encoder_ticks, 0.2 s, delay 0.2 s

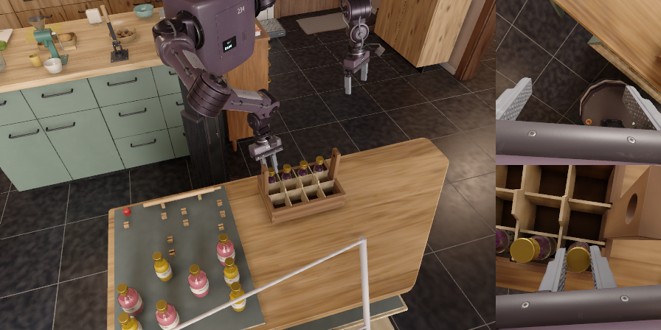R joints 87 26 -127 114 -62 -38 18, 399 -139 117, 35 -14 -93, -37 -93 0, 27. L joints 116 65 -123 112 -70 0 -47, 474 314 282, 17 -1 -99, -3 -100 0, 110. Torso joints 890. Base. Camera 947 -859 1070, -48 52 -71, 77 64 -5
3037,2345,607,3342,1342,1612,2252,27,3369,2786,645,3319,1252,2045,1511,110,890,0,0,2048

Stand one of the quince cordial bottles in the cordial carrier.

3039,2345,608,3344,1340,1614,2254,42,3369,2786,645,3318,1252,2045,1511,110,890,0,0,2048
